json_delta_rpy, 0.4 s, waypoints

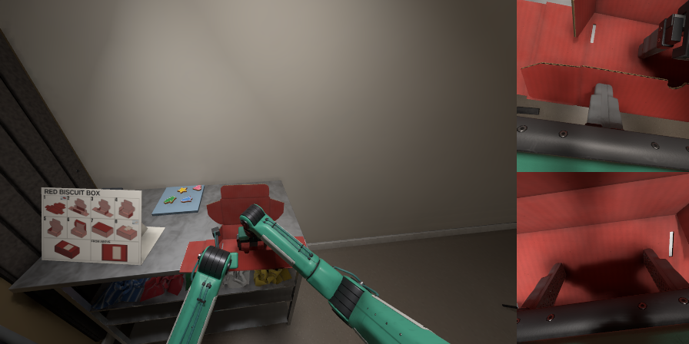R 616 -36 876, 14 0 -99, 1 -100 0, 100. L 542 77 905, 54 -2 -84, -5 -100 -1, 0. Base. Camera 140 -10 1545, 85 -9 -52, -11 -99 0

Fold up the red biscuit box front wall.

{"right": {"position": {"x": -0.7, "y": -1.2, "z": -11.3}, "rotation": {"roll": 0.0, "pitch": 0.2, "yaw": 0.5}}, "left": {"position": {"x": 16.3, "y": -0.2, "z": -17.8}, "rotation": {"roll": 0.2, "pitch": 6.5, "yaw": 0.2}}}
